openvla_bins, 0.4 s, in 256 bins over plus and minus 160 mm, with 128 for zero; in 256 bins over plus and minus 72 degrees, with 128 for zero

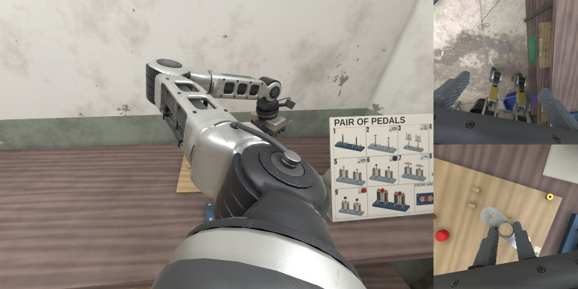R 185 -2 636, 18 76 62, 54 45 -71, 25. L -426 129 -19, 0 85 52, 27 -50 82, 110. Base. Head -74 32. Camera 458, 0 -85 -52

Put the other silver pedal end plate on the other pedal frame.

122 144 66 128 169 153 40 128 128 128 128 128 128 255 128 128 128 128 128
